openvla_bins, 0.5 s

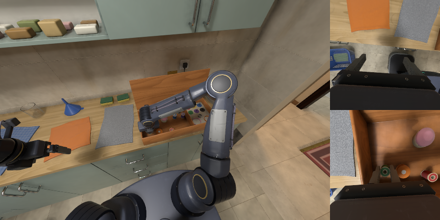R -97 125 694, -8 45 89, 96 -20 19, 26. L -444 177 425, -7 46 89, 96 -22 19, 110. Base. Head -16 49. Camera 657, 0 -66 -75

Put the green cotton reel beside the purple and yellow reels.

142 85 91 128 128 128 51 128 128 128 128 128 128 255 128 128 128 128 128
